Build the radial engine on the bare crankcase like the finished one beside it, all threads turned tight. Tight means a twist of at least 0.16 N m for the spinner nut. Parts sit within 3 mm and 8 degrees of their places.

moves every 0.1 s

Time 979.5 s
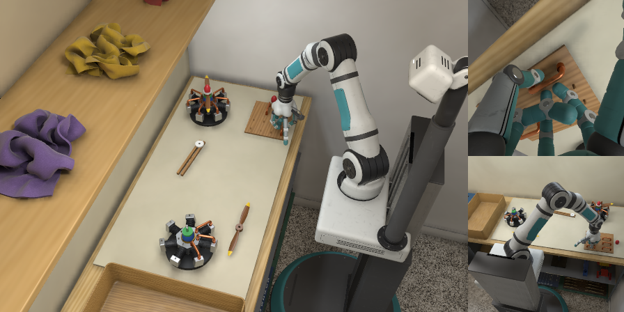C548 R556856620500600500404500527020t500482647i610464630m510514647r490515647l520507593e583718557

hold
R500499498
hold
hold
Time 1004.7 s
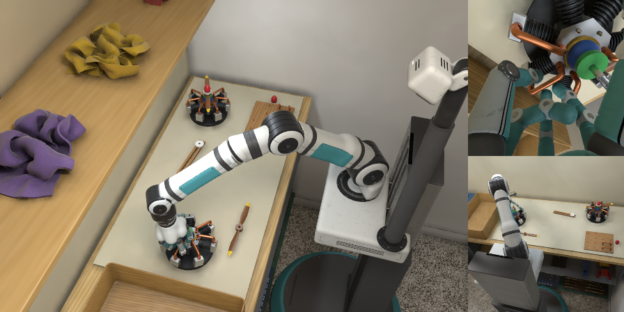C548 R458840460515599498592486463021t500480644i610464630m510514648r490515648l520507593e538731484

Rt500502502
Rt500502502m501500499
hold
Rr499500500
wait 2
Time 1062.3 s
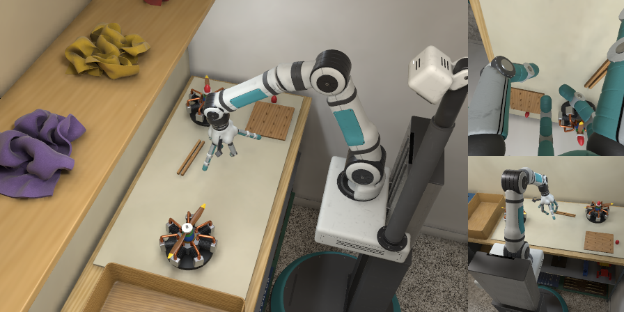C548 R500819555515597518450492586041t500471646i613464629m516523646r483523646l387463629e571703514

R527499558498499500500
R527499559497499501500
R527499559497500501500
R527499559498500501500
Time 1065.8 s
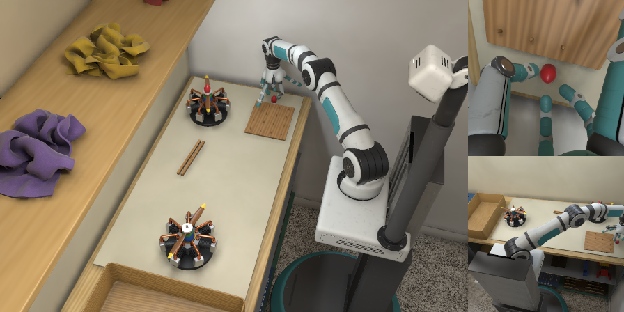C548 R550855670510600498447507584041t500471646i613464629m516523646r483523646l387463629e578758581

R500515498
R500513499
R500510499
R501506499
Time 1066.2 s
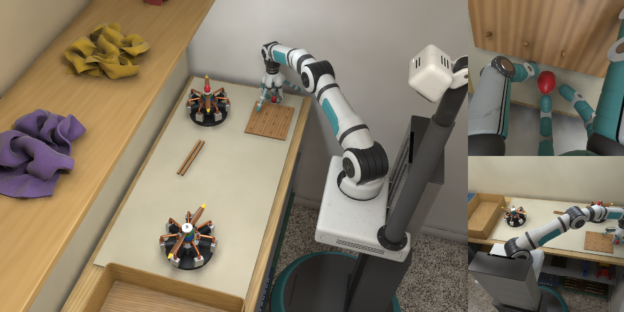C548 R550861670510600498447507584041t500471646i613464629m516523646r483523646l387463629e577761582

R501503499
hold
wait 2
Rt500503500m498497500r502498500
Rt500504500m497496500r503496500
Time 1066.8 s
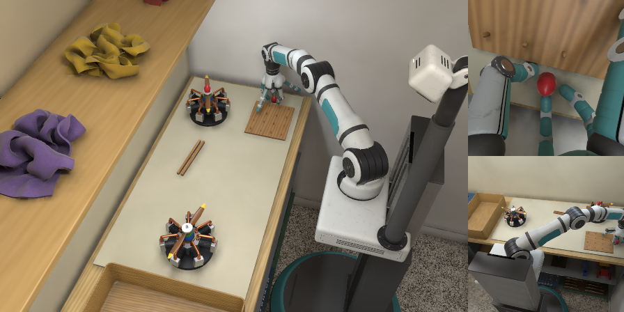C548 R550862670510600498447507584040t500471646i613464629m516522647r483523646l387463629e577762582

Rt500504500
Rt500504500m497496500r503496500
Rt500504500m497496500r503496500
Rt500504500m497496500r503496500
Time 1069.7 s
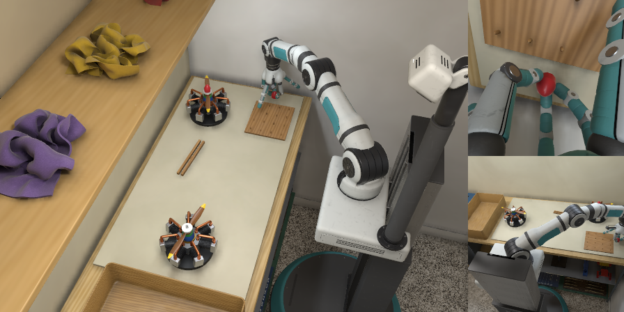C548 R550853670510600499447506584022t500480646i605466636m511515647r489515646l393465635e578758581

R495451486499492501500
R490450474498486501500
R484450462498478501500
R479451452497472502500
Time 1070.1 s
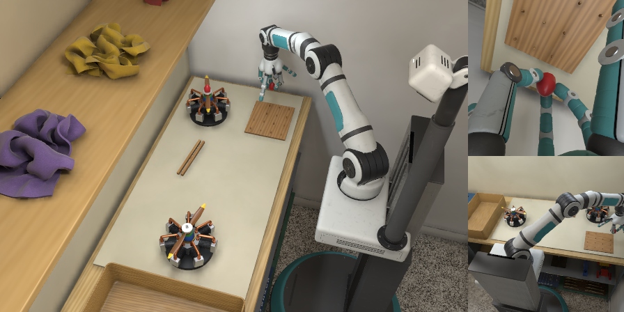C548 R544832657508600499427507567022t500480646i605466636m511515647r489515646l393465635e578738572

R477457445496469502500
R476465442497467502500
R475478441497466502500
R475490441497467502500
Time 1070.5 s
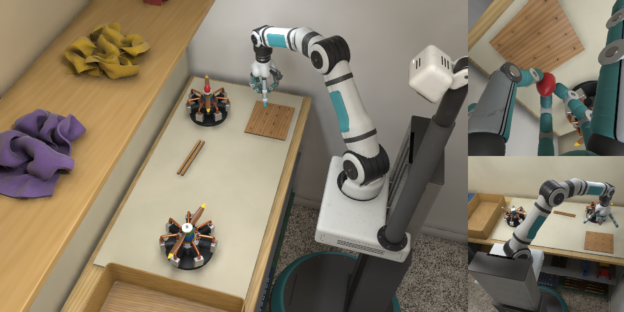C548 R533819632506600498403506524022t500480646i605466636m511515647r489515646l393465635e578718554

R475497442497467502500
R475499442497466503500
R476499442497466503500
R476499442498467503500
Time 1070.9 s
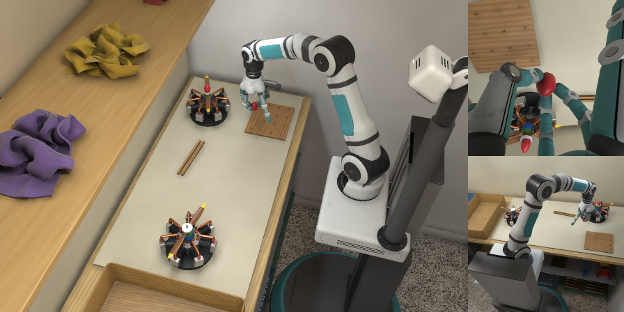C548 R522819607503600498404503473022t500480646i605466636m511515647r489515646l393465635e577709541

R476499442498467503500
R476499442498467502500
R476499442499467502500
R475499443499466503500
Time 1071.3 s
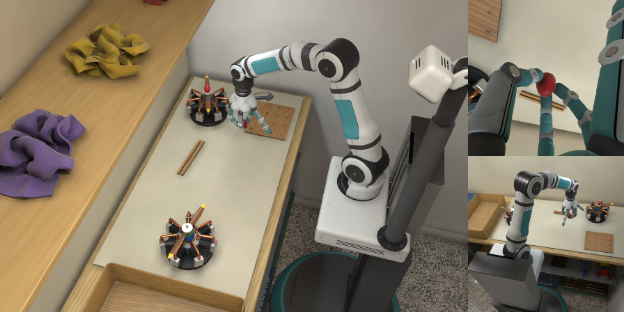C548 R512819582502600498429499430022t500480646i605466636m511515647r489515646l393465635e577704529

R476499443498466503500
R476499443499467503500
R476499443499467504500
R476499443499467504500
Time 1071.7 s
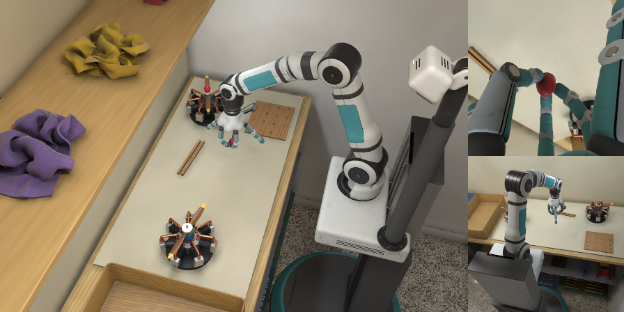C548 R501819557499600497472496404022t500480646i605466636m511515647r489515646l393465635e577702519

R476499443500467503500
R476499443500467503500
R476499443500466503500
R476499443500466504500
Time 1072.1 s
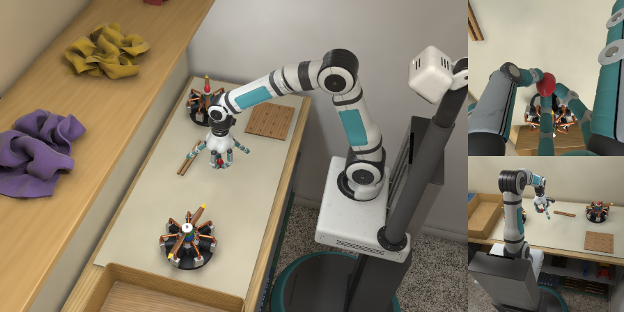C548 R491819534497600497517497401022t500480646i605466636m511515647r489515646l393465635e575701512

R476499443500467504500
R476499444501467503500
R475499444501467503500
R476499444501467504500
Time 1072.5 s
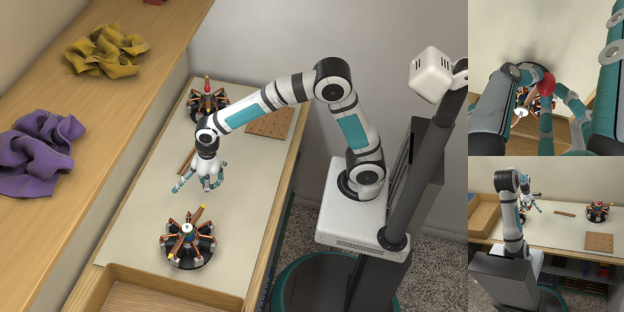C548 R479819506494600496568501426022t500480646i605466636m511515647r489515646l393465635e570703505

R476499444501467504500
R476499445501467504500
R478501448501469504500
R480502453501472503500
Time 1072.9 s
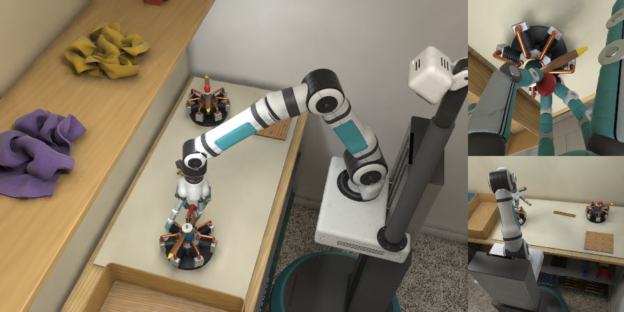C548 R469820482491600495594507466022t500480646i605466636m511515647r489515646l393465635e563706497

R485506466501480503500
R491510479500488502500
R497507491500494501500
hold
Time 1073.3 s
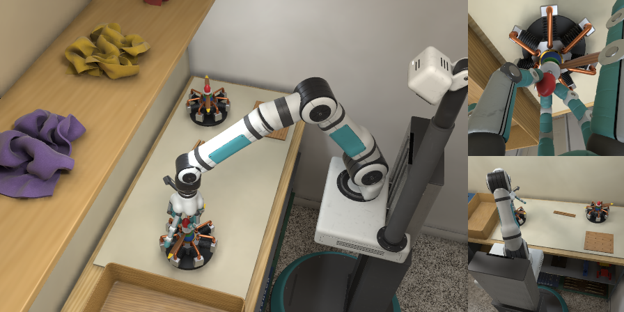C548 R465823473490599495598509483022t500480646i605466636m511515647r489515646l393465635e558710493

hold
hold
hold
hold
R502499503
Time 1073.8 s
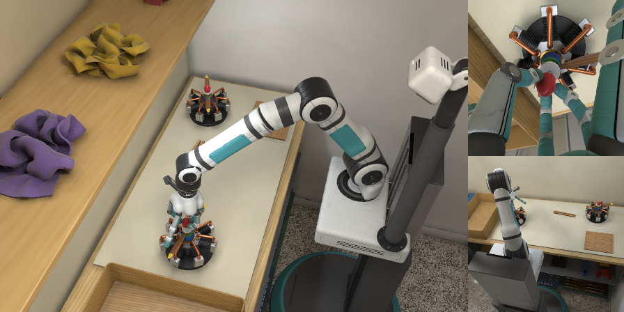C548 R465823474490599495598509483022t500480646i605466636m511515647r489515646l393465635e559710493

hold
hold
hold
R502503500
R502506500501500501500
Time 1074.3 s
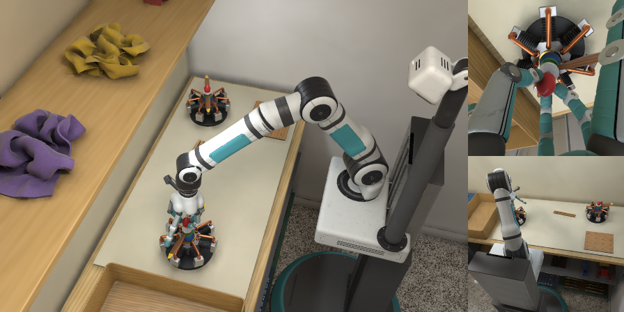C548 R465823474490599495598509482022t500480646i605466636m511515647r489515646l393465635e558710493

R501506500
R501505501
R501504501
R501504501
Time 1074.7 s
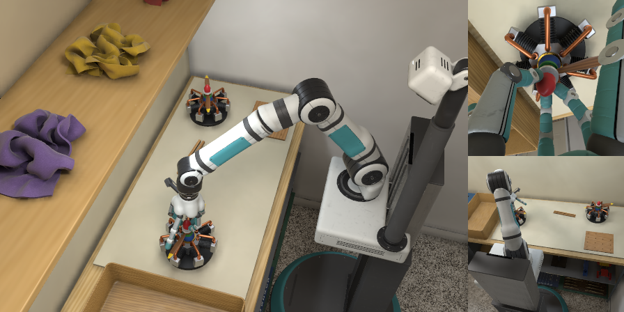C548 R465827474490599496598510483022t500480646i605466636m511515647r489515646l393465635e558710492

hold
hold
R501500500500497500500t500510495i504499497m495492495r505493496l498500498
R501500500500495500500t500503499i501500499m498497499r502498499l499500499
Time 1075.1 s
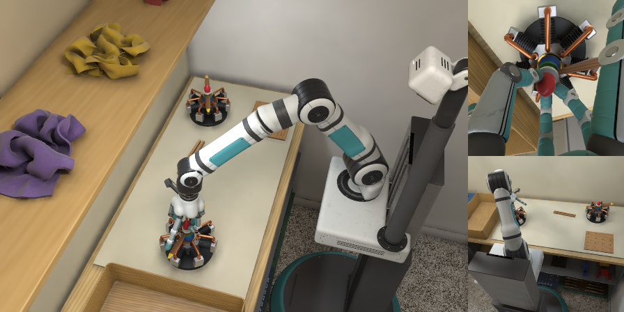C548 R465827474490599496598510484022t500480646i606466636m510515646r489515646l393465635e557711492

R501501501502494498500t500499500i499500500m500501500r500501500l500500501
R500501501503493495500
R499502500503493493500t500499500m501500500r500501500l501500501
R499501500503493494500m501500500r499501500
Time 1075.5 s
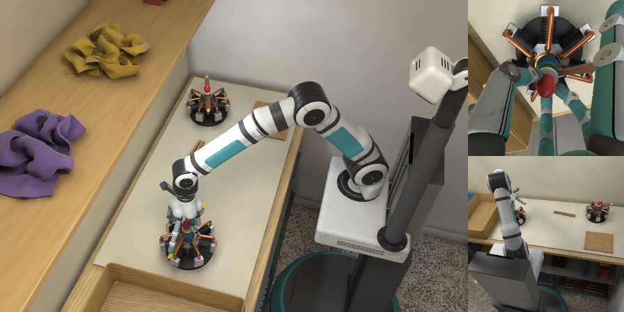C548 R465828474495600498600505493025t500478647i601467639m511517647r489517646l393465634e554713491

R501500501502496496500t500497500m502501500r498502500
Rt500498499m502501499r498502499
Rt500499500m502501499
R501499501m502502500r499501500l498499498
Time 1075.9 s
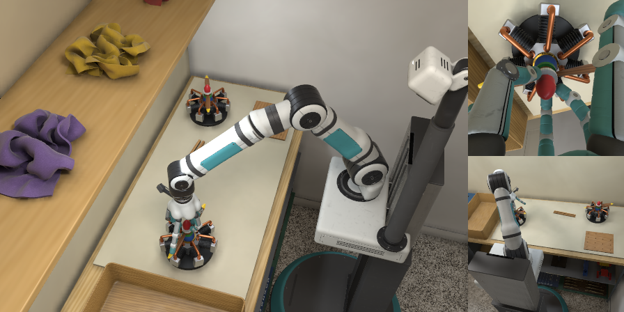C548 R465828474500600500600500498029t500476646i600467640m513518646r487519646l393465635e552715491

Ri513496489m499499500r500499501l494498494
R501499500500501500500t500504500m498496500r501497501
R501499500500504500500t500505500r502496500
R501499501500510501500t500505500m497496500r503496500
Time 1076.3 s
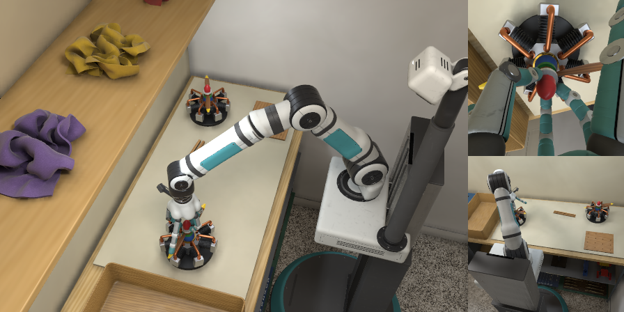C548 R465828474500600500600500495026t500479647i609465633m512517647r488517647l392465633e552715491

R501499501500517501500t500501499i503499497m499498499r501499499
R502499501500531500500t500505497i501500499m496496497r503496497l497499498
R501500500500545500500t500509495i497501502m494493495r504492495l501500500
R501499500500551500500t500510494i495502504m494493495r505490494l504502503
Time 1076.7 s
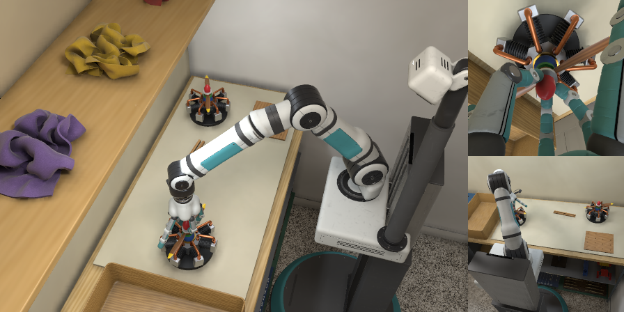C548 R465828474500600500588500452022t500481646i608465634m512515646r489517646l391464633e552715491

R501499501499551500500i494502504l506502505
R501499501499551500500t500510495i496501503m493493495l506502505
R501499501500552500500t500509496r505491496l506502504
R501499501501552500500i501500499l506502504
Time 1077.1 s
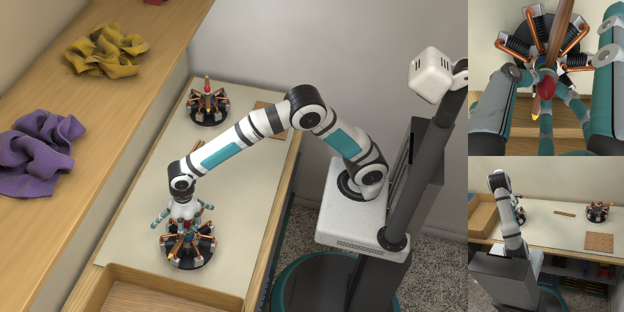C548 R465829474500600500529500404021t500482645i599468641m512514646r489516646l398467638e552715491

R501499500500552500500l506502504
R501499501500552500500t500509495i501499499m492494495l507502504
R501499501500551500500
R501499501500551500500
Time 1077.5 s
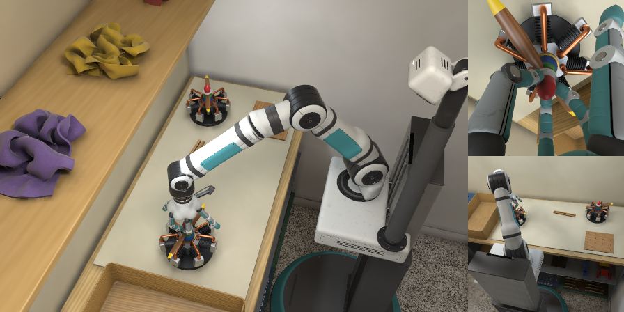C548 R465829474500600500454500411021t500481646i596469642m512514646r489515646l406469643e552715491

R501499501500552500500l504501502
R501499501500552500500
R501499501500551500500
R501499501500551500500m492494496l502501501
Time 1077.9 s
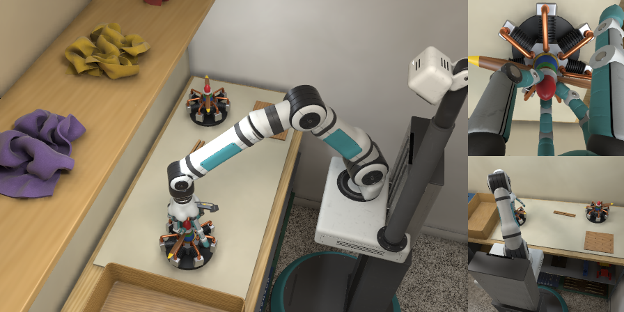C548 R465829474500600500405500469021t500481646i596468642m512514646r489515646l409470644e552715491

R501499501500552500500
R502499501500552501500
R502499501500552501500
R502499501500552500500
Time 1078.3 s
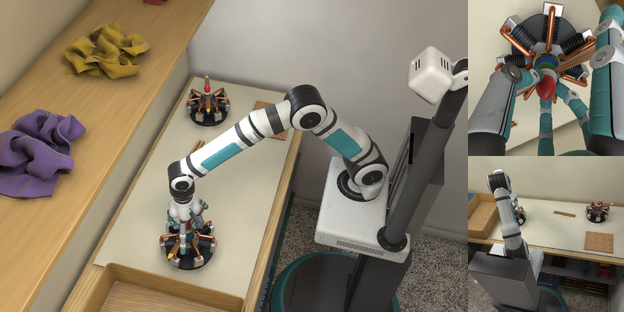C548 R465829474499600500410499545021t500481646i596468642m511514646r489515646l410471645e552715491

R501499501499551500500
R501499501499551500500
R502499501500552500500
R502499501500552500500
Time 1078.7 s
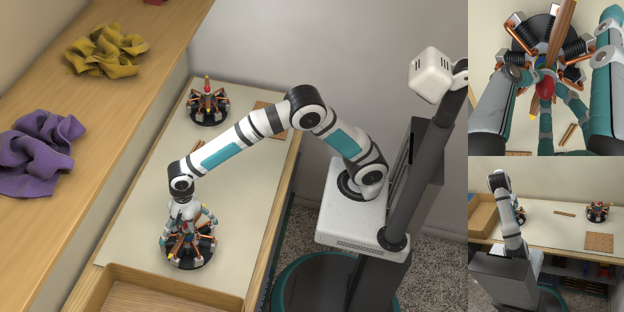C548 R465829474500600500467500594021t500481646i596468642m511514646r489515646l410471645e552715491

R502499500500552500500
R502499500500552500500
R501499500500551500500
R501498500500551500500
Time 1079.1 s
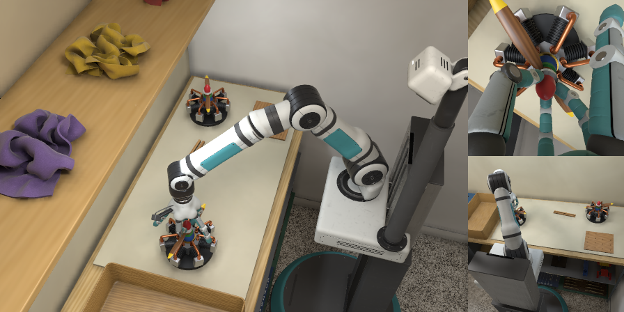C548 R465829474500600500543500590021t500481646i596468642m511514646r489515646l410471645e552715491

R501498501500552500500
R501499501500552501500
R501499500500538501500
R501498500500517500500m492495495r507492494
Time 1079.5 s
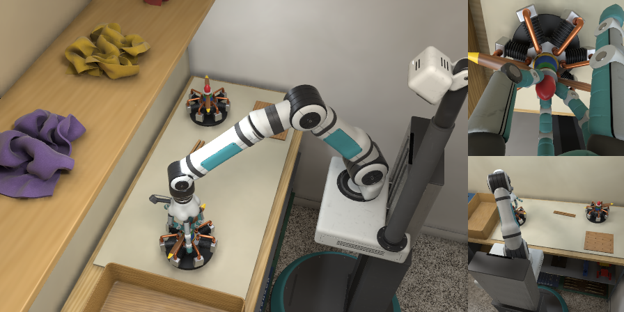C548 R465829474500600500591500542021t500481646i596468642m511515646r488515646l410471645e552715491

hold
hold
R501498500500498501500t500506497i502500499m494496497r504494497
R501498501500496501500t500502499i501500500m498499499r501498499
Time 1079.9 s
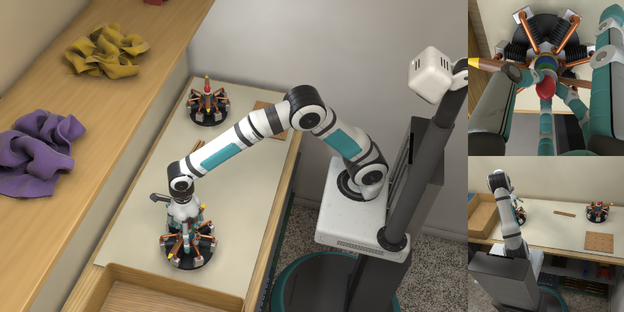C548 R465829474500600500592500539022t500482645i596468642m511515646r489516646l410471645e552715491

R502498501499490500500t500499500m501500500r500500501
R502499500499482500500r500501500
R501499500500468500500t500499500m501500500
R501499501500456500500t500499500i499500501m501500500r500501499
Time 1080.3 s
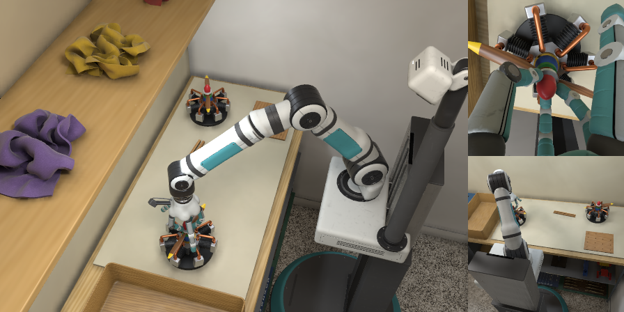C548 R465828474500600500577500564026t500479646i597468642m512517647r487517647l410471645e552715491

R501499501500450500500t500498499i501499499m502502499r499502499l497499499
R501499501500449501500t500498500i501499499
R502499501500448501500i504499497m501502500l494498497
R502499501500448500500i509497493r499501501l490497493
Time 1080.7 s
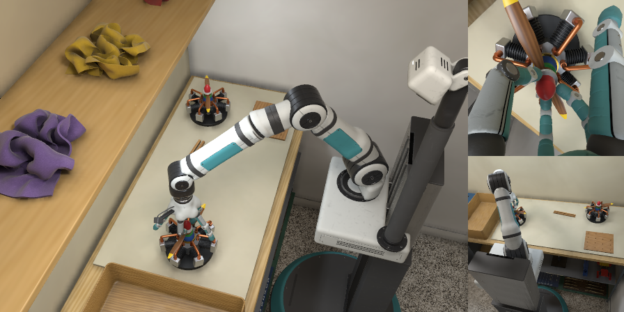C548 R465829474499600500521500598029t500478646i595468643m514518646r487518646l407470644e552714491

R501499501500449500500t500499501i508498494l489497493
R501499501500449500500i513496490l488496492
R502499501500448500500i510497492l489496491
R502499501500448500500l492497493
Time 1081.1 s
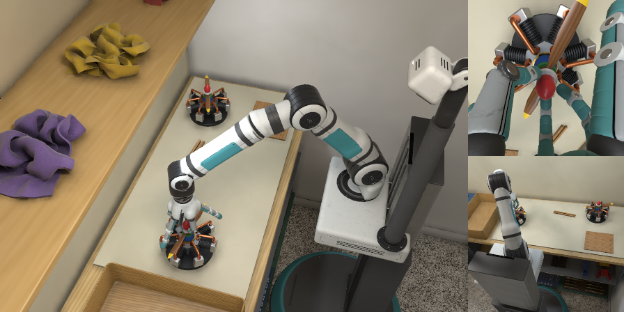C548 R465829474500600500439500579032t500476647i603466637m514519646r486519647l393465635e552715491

R501498500500449500500m500501500l494498495
R501498500500449500500i505499496
R501499501500448500500t500499500i510497491
R501499501500448500500
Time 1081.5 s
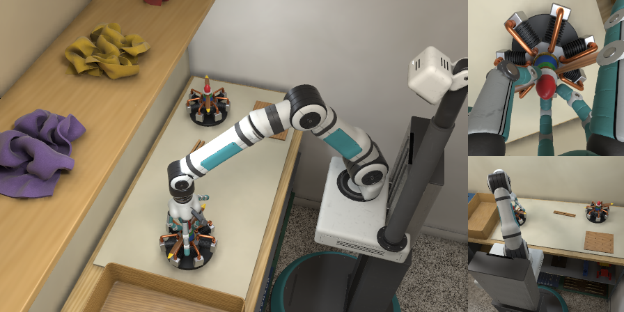C548 R465828474500600500401500513032t500476647i606465635m514520646r486519647l387463629e552715491

R501499501500449500500
R502499500500449500500i504499496
R502499500500449501500i504499496
R501499501500448501500
